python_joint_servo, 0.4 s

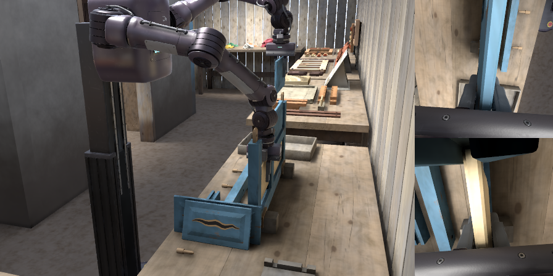R joints 81 -1 -128 63 -53 8 69, 499 -12 144, -1 -1 -100, 100 0 -1, 18. L joints 134 49 -138 97 -74 25 40, 499 332 448, 0 0 -100, -100 0 0, 18. Torso joints 874. Base. Camera 725 -1276 692, -30 90 -30, 95 31 -3
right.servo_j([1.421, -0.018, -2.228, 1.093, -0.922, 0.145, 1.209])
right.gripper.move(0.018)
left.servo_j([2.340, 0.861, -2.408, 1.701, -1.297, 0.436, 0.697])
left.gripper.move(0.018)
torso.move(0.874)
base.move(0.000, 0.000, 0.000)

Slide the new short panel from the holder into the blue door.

right.servo_j([1.340, -0.037, -2.208, 0.996, -0.924, 0.117, 1.147])
right.gripper.move(0.000)
left.servo_j([2.342, 0.860, -2.408, 1.701, -1.301, 0.438, 0.696])
left.gripper.move(0.000)
torso.move(0.873)
